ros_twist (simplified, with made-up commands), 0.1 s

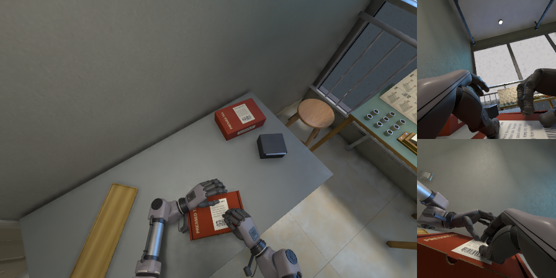R 270 -73 96, 49 66 -57, 68 13 73, 8, tips 16 37 123, 22 61 126, 5 60 125, -12 62 121, -31 62 109. L 354 -46 119, 15 -88 -45, -49 33 -81, 62, tips 17 -13 123, 24 -89 126, 5 -90 126, -15 -89 122, -37 -88 110. Base. Head 0 63. Camera 223 0 905, 45 0 -89, 0 -100 0

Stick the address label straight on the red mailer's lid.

right_twist: {linear: {x: -0.036, y: -0.006, z: -0.001}, angular: {x: 0.00, y: 0.00, z: 0.00}}
right_gripper: {position: 0.028}
right_thumb: {thumb_x: -0.004, thumb_y: -0.019, thumb_z: 0.001}
right_index: {index_x: 0.000, index_y: 0.000, index_z: 0.000}
right_middle: {middle_x: 0.000, middle_y: 0.000, middle_z: 0.000}
right_ring: {ring_x: 0.000, ring_y: 0.000, ring_z: 0.000}
right_little: {little_x: 0.000, little_y: 0.000, little_z: 0.000}
left_twist: {linear: {x: 0.000, y: 0.000, z: 0.000}, angular: {x: 0.00, y: 0.00, z: 0.00}}
left_gripper: {position: 0.079}
left_thumb: {thumb_x: 0.000, thumb_y: 0.000, thumb_z: 0.000}
left_index: {index_x: 0.000, index_y: 0.000, index_z: 0.000}
left_middle: {middle_x: 0.000, middle_y: 0.000, middle_z: 0.000}
left_ring: {ring_x: 0.000, ring_y: 0.000, ring_z: 0.000}
left_little: {little_x: 0.000, little_y: 0.000, little_z: 0.000}
cmd_vel: {linear: {x: 0.000, y: 0.000}, angular: {z: 0.00}}
head: {pan: 0.00, tilt: 0.00}
